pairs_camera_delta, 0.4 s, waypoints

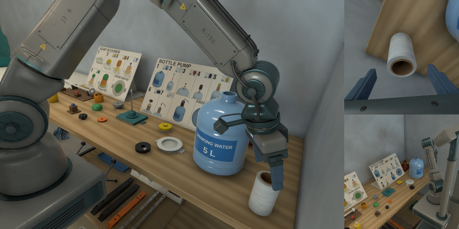R 229 133 466, 28 87 40, 1 -42 91, 88. Base. Camera 429, 5 -91 -42

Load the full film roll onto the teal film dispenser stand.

position x=+10 y=+36 z=+17 | base forward=+0 left=+0 turn_left=+0.0
